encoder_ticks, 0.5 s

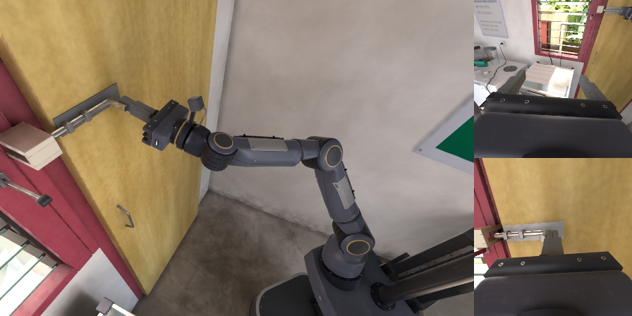R joints 31 30 37 54 46 -35 89, 674 -555 1434, 74 -64 20, -65 -76 0, 0. L joints 56 -32 -3 141 78 79 53, 312 256 1213, 88 -46 -7, -47 -88 -3, 110. Torso joints 538. Camera 660 -103 1755, -37 -57 -73, -91 38 17
2404,2385,2473,2661,2576,1649,3057,0,2681,1682,2010,3651,2935,2949,2654,110,538

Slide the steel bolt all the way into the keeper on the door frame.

2324,2447,2468,2588,2573,1619,3008,5,2680,1685,2012,3650,2936,2947,2653,110,538
